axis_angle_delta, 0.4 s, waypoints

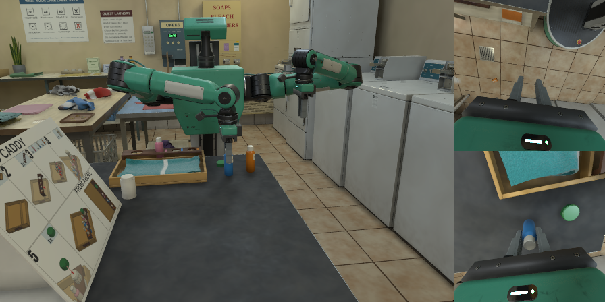R 593 31 66, -2 0 -100, -100 1 2, 29. L 400 347 163, -1 0 -100, -100 3 1, 26. Base. Camera 1691 -96 443, -95 11 -30, 12 99 -2

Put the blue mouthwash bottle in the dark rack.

right position: -3.6 -4.0 5.3; rotation: 0.95 -0.22 0.24 0.3; gripper: 0.0
left position: 0.0 0.0 0.0; rotation: 0.91 0.22 0.34 0.1
base: 0.0 0.0 0.0
